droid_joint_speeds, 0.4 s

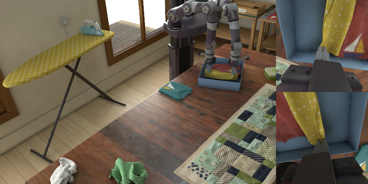R joints -20 60 11 110 -8 -1 -16, 374 -73 83, 1 1 -100, 69 -72 0, 3. L joints -17 62 25 64 0 29 -119, 506 55 83, 0 0 -100, -69 72 0, 3. Torso joints 853. Base. Camera 1905 -1280 1214, -77 30 -56, 41 91 -9

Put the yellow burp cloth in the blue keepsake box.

[0.17, 0.27, -0.22, -0.08, -0.12, 0.02, -0.05, 0.94, -0.07, 0.35, -0.18, -0.36, 0.00, 0.18, 0.07, 1.00, 0.000, 0.000, 0.000, 0.000]
